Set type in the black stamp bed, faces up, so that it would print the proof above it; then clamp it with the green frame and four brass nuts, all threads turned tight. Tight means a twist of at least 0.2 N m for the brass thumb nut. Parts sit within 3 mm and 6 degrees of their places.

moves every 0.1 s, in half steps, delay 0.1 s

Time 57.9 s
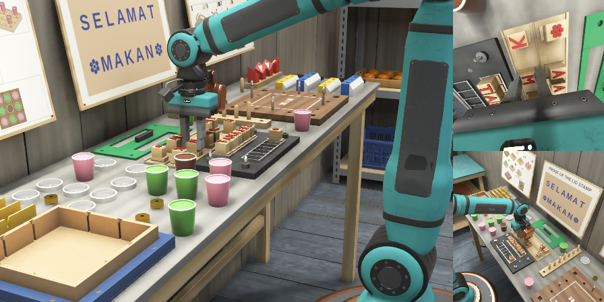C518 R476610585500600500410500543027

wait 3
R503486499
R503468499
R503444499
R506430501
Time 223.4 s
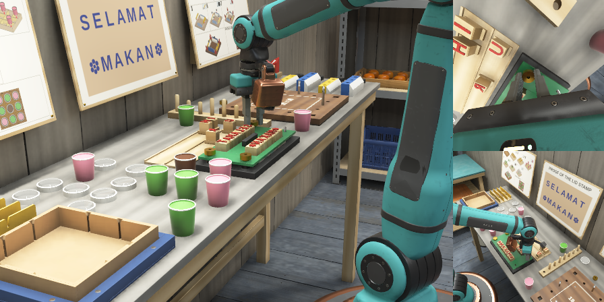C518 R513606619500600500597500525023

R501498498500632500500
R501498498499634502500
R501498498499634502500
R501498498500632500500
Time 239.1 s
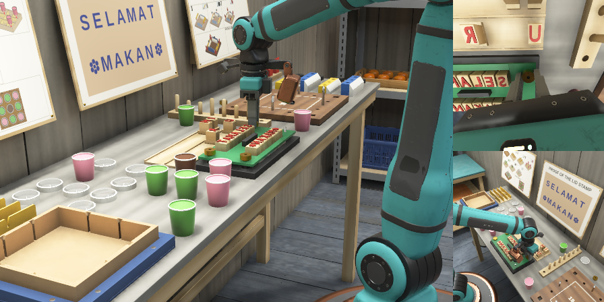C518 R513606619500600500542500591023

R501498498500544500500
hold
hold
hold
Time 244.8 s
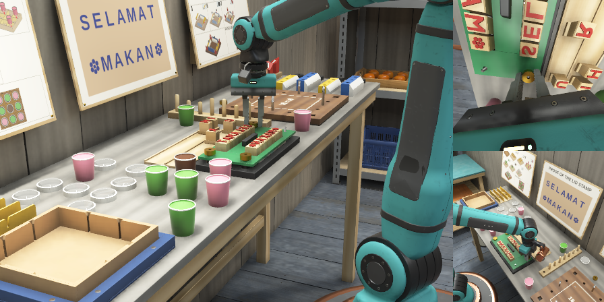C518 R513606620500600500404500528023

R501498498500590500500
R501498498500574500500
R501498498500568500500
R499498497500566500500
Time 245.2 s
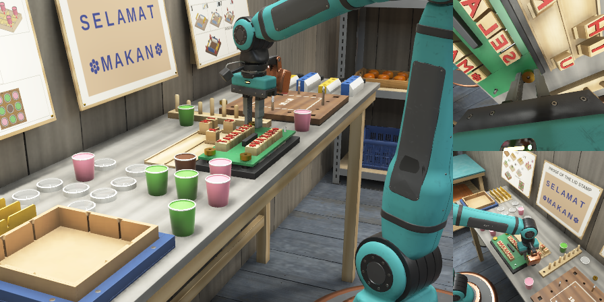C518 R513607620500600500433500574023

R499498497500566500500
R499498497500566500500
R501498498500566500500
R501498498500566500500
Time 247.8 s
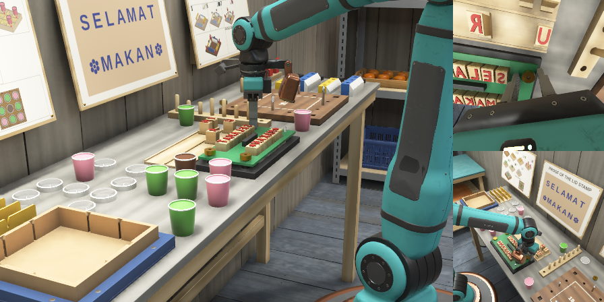C518 R513606619500600500505500600036

R500450504
R495450534503508504500
R489458569504516505500
R483468600505524507500
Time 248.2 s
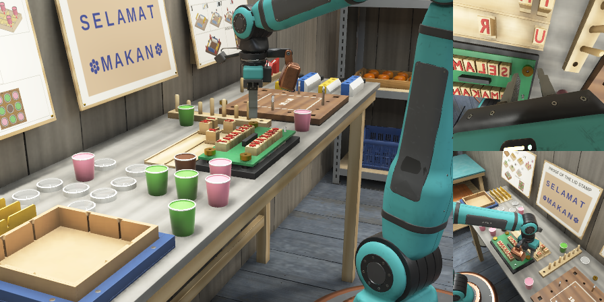C518 R512598622499600501508499600036

R480478615507526508500
R480484619509528509500
R480488622509528509500
R479492624508528511500
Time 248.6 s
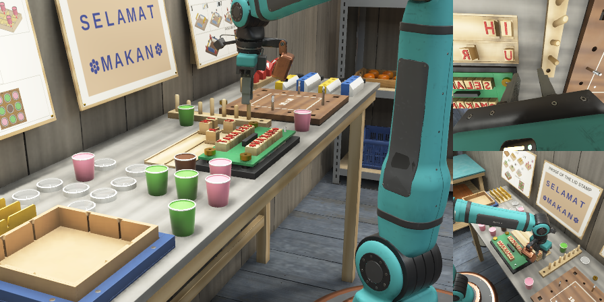C518 R508594642495600505524496597036

R478494623508528511500
R478496623508528511500
R479498621508528511500
R478500623507528513500
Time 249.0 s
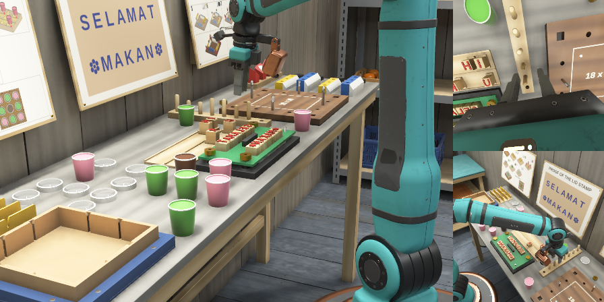C518 R504593665490599510540495591036

R478502623507528513500
R478502623507528513500
R479506621507528513500
R479508621504526514500
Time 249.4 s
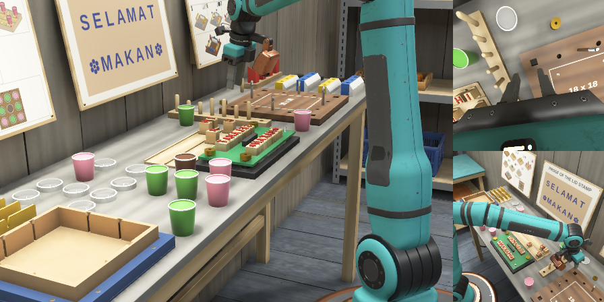C518 R500594687485598515555496583036

R481512617504526514500
R482518598505522512500
R486522575504518509500
R490522543
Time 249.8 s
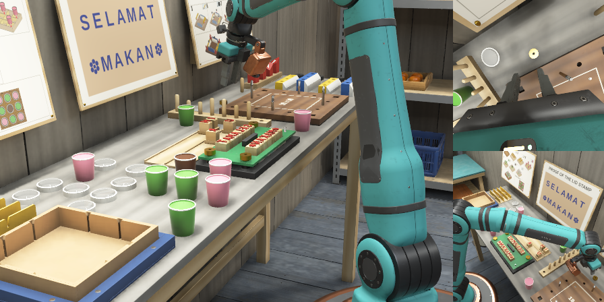C518 R497597706480596520567499574036

R494522519
R497512505
hold
hold
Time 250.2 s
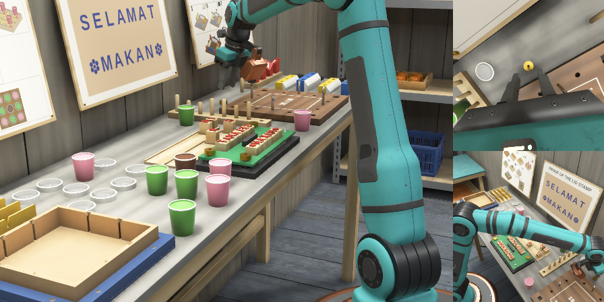C518 R496601711479596521570499572036

hold
R498510499
R496522503
R492538507
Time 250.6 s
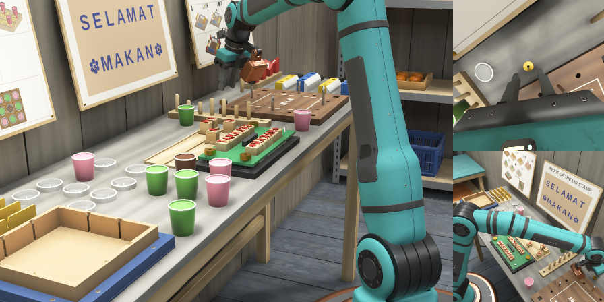C518 R495603711479596521570499572036

R491546509
R492546507
R494536506
R495526504
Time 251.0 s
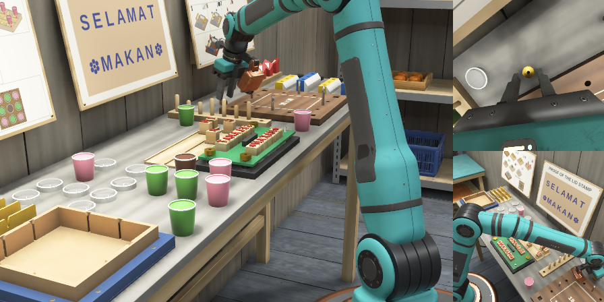C518 R494611713479596521570499572036

R496518503
hold
hold
hold
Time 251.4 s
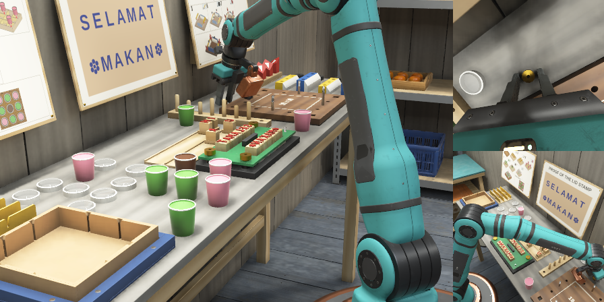C518 R493614713479596521570499572036

R501496498499502502479
hold
hold
hold
hold
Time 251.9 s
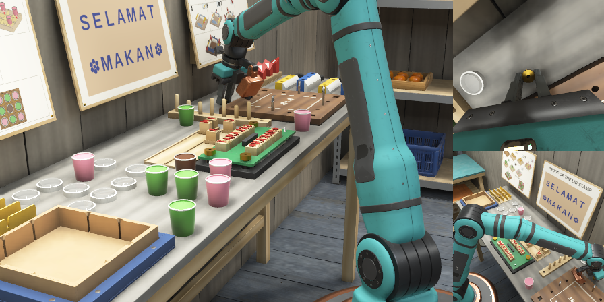C518 R493614713479596521570500571025

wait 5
R506480494
R508464490
R513436484
R518424476
R526426453
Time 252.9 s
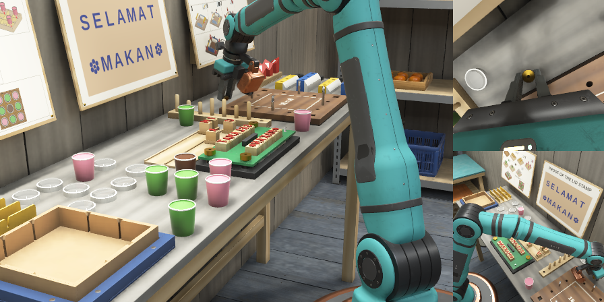C518 R494607712479596521570500571025

R532438426
R536456403
R539470389
R543478382
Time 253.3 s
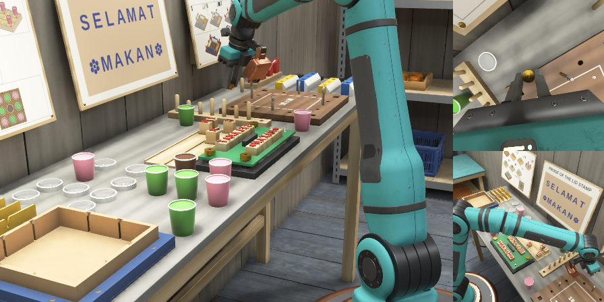C518 R500597699479595521570500571025

R544484380
R544486380
R544490380
R545490378
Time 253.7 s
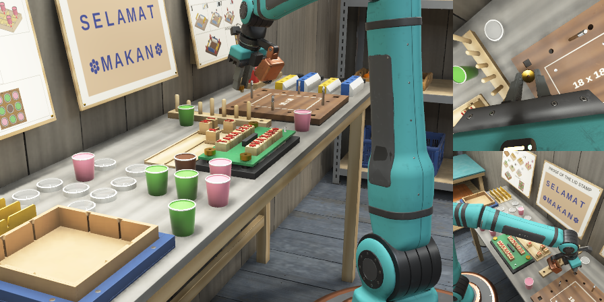C518 R507595678479595521570500571025

R545492378
R545494378
R544496380
R544498380
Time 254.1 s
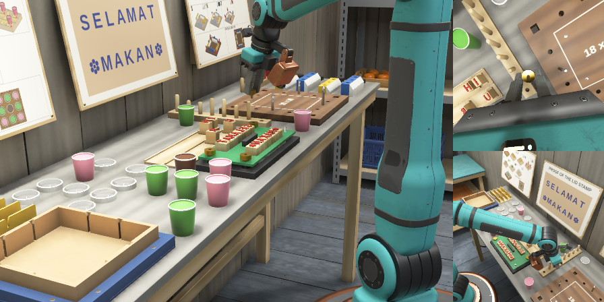C518 R515594657479595521570500571025

R544498380
R544502380
R544504380
R544508380
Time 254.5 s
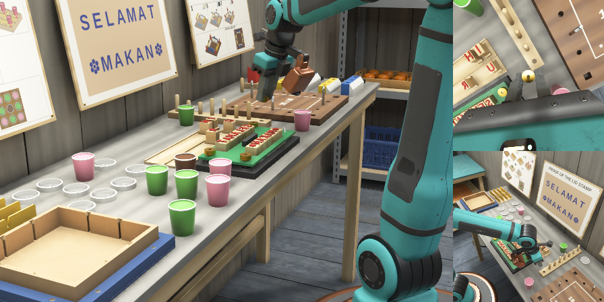C518 R522595637479595521570500571025

R543510382500498500500
R538514395
R532516413
R522518439
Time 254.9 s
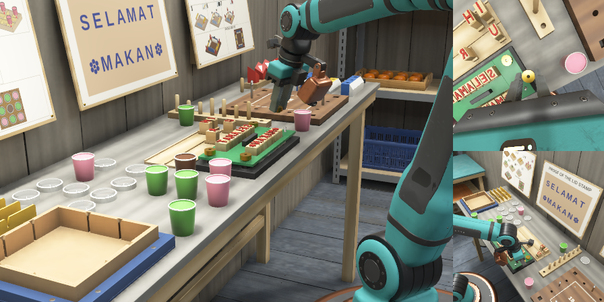C518 R529597617479595522570499572025

R515516460
R508510482
hold
hold
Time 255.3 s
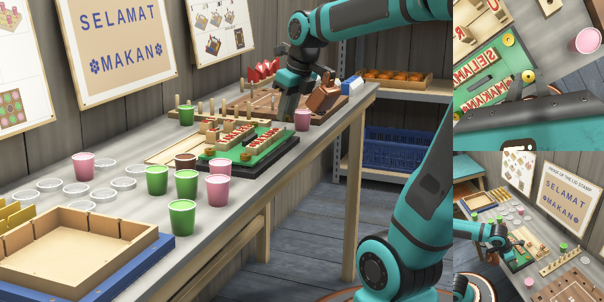C518 R532600610479595521570500572025

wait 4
R502500501
hold
hold
hold
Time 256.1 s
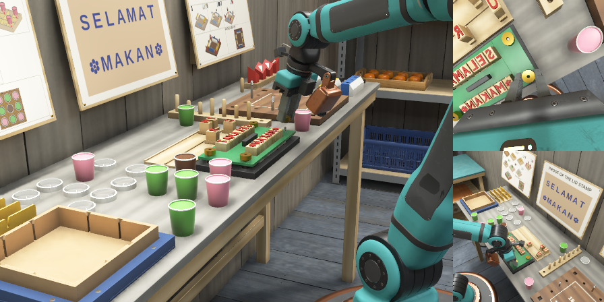C518 R532600610479595521570500572025

R501506498
R501514498500502500500
R500518500
R502518501
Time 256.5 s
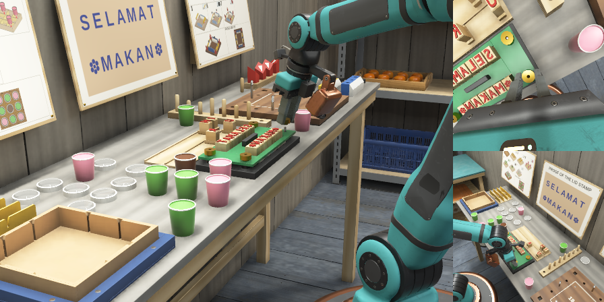C518 R532602610479595521570500571025

R502516501
R503514499
hold
hold
